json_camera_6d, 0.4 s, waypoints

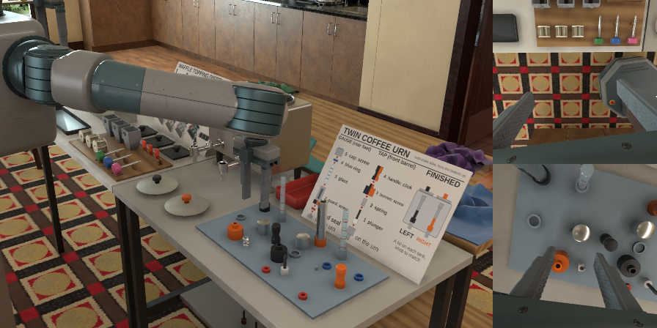R 24 94 1435, -1 91 42, 68 31 -67, 61. L -652 -412 1798, -1 91 41, 71 29 -64, 128. Base. Camera 790, 1 -91 -41
{"right": {"position": [0.024, 0.094, 1.435], "rotation": [0.733, -0.279, 0.620, 0.680, 0.308, -0.665], "gripper": 0.061}, "left": {"position": [-0.652, -0.412, 1.798], "rotation": [0.706, -0.283, 0.650, 0.708, 0.290, -0.643], "gripper": 0.128}, "base": [0.000, 0.000, 0.000]}

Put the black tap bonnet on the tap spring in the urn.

{"right": {"position": [0.085, 0.180, 1.343], "rotation": [0.711, -0.290, 0.640, 0.703, 0.294, -0.648], "gripper": 0.061}, "left": {"position": [-0.651, -0.412, 1.797], "rotation": [0.706, -0.282, 0.650, 0.708, 0.291, -0.643], "gripper": 0.128}, "base": [0.000, 0.000, 0.000]}
